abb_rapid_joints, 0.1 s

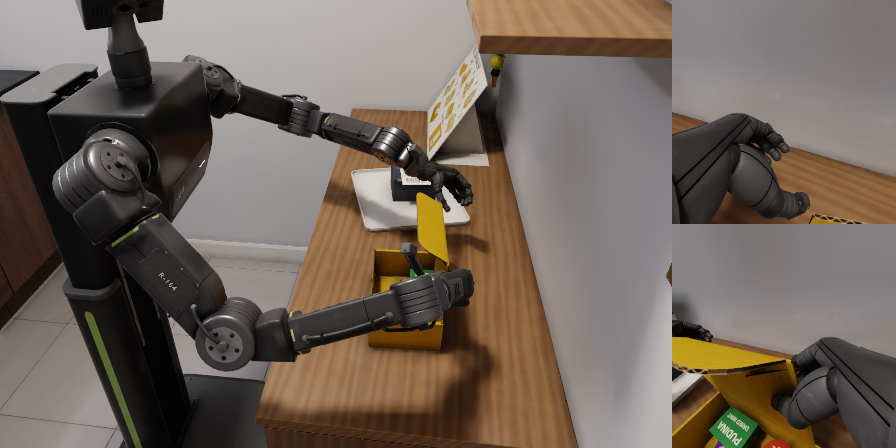R joints 37 16 -15 74 72 -67 12, 614 -76 159, -20 79 -58, 97 25 1, 1, tips 12 34 102, 18 48 104, 3 47 104, -10 45 100, -23 48 92. L joints 46 44 -53 95 25 -48 103, 655 192 156, 42 -58 -70, -81 -58 -1, 46, tips 13 -10 104, 17 -69 105, 3 -69 105, -11 -69 102, -23 -71 92. Torso joints 752. Base. Camera 526 -858 801, -12 82 -56, 99 13 -2
T_ROB_R: MoveAbsJ [37.1,15.7,-15.3,74.2,71.7,-66.8,11.8], vmax, fine, tool0;
T_ROB_R: g_MoveTo 1.2;
T_ROB_R: Set_thumb [12.4,33.8,101.5];
T_ROB_R: Set_index [17.7,48.3,103.9];
T_ROB_R: Set_middle [2.6,46.9,103.8];
T_ROB_R: Set_ring [-9.6,44.8,99.9];
T_ROB_R: Set_little [-22.8,47.9,92.0];
T_ROB_L: MoveAbsJ [46.2,44.4,-53.3,94.7,24.9,-48.3,103.0], vmax, fine, tool0;
T_ROB_L: g_MoveTo 46.2;
T_ROB_L: Set_thumb [12.5,-10.2,104.2];
T_ROB_L: Set_index [17.4,-69.2,104.8];
T_ROB_L: Set_middle [3.3,-68.8,105.4];
T_ROB_L: Set_ring [-10.6,-68.8,102.1];
T_ROB_L: Set_little [-22.7,-71.2,92.2];
Set_torso [751.8];
Set_base [0.0,0.0,0.0];

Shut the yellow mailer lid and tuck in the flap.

T_ROB_R: MoveAbsJ [37.0,15.6,-15.4,74.0,71.4,-66.6,11.9], vmax, fine, tool0;
T_ROB_R: g_MoveTo 0.0;
T_ROB_R: Set_thumb [10.4,60.8,87.5];
T_ROB_R: Set_index [16.7,28.3,94.9];
T_ROB_R: Set_middle [3.6,35.9,100.8];
T_ROB_R: Set_ring [-9.6,39.8,96.9];
T_ROB_R: Set_little [-22.8,45.0,92.0];
T_ROB_L: MoveAbsJ [44.6,44.2,-52.9,98.2,22.1,-50.9,105.3], vmax, fine, tool0;
T_ROB_L: g_MoveTo 46.4;
T_ROB_L: Set_thumb [12.6,-10.2,104.2];
T_ROB_L: Set_index [17.7,-69.7,105.0];
T_ROB_L: Set_middle [3.4,-68.9,105.6];
T_ROB_L: Set_ring [-10.7,-68.7,102.1];
T_ROB_L: Set_little [-22.5,-70.3,92.1];
